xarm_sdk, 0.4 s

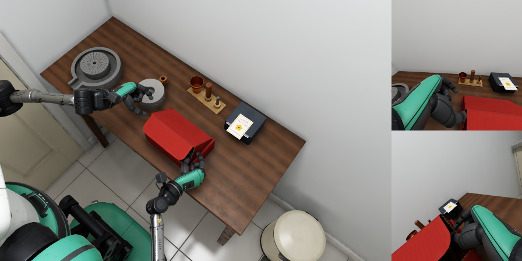R 513 -181 930, 74 56 -38, 61 -79 2, 0, tips 16 38 124, 16 60 125, 7 44 65, -10 42 58, -22 41 53. L 528 36 1021, 27 -52 -81, -92 -38 -6, 31, tips 15 -15 124, 15 -78 125, 6 -43 75, -10 -40 66, -22 -39 60. Base. Camera 227 -416 1882, 34 27 -90, 62 -78 0
right.set_servo_cartesian([512.9, -180.5, 930.2, 176.5, -67.6, 40.7])
right.set_gripper_position(0)
right.move_thumb(15.7, 38.1, 124.4)
right.move_index(16.3, 59.8, 125.4)
right.move_middle(6.9, 43.8, 65.3)
right.move_ring(-9.8, 42.1, 58.3)
right.move_little(-21.8, 41.3, 52.8)
left.set_servo_cartesian([528.4, 35.8, 1021.0, -175.6, -35.8, -70.0])
left.set_gripper_position(270)
left.move_thumb(14.6, -15.2, 124.3)
left.move_index(15.2, -78.4, 125.4)
left.move_middle(5.8, -43.1, 74.5)
left.move_ring(-10.1, -40.3, 66.0)
left.move_little(-21.8, -38.9, 59.5)
base.move(0.0, 0.0, 0.0)

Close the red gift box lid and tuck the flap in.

right.set_servo_cartesian([513.1, -180.2, 927.5, 177.3, -67.3, 40.3])
right.set_gripper_position(2)
right.move_thumb(15.7, 44.2, 122.6)
right.move_index(16.8, 53.4, 123.1)
right.move_middle(6.8, 44.3, 65.1)
right.move_ring(-9.8, 42.1, 58.4)
right.move_little(-21.4, 41.3, 52.4)
left.set_servo_cartesian([527.1, -14.4, 1032.8, -179.6, -22.1, -80.0])
left.set_gripper_position(289)
left.move_thumb(15.6, -14.5, 124.3)
left.move_index(15.2, -79.4, 125.5)
left.move_middle(5.7, -43.0, 74.3)
left.move_ring(-10.1, -41.0, 65.9)
left.move_little(-21.3, -39.4, 59.2)
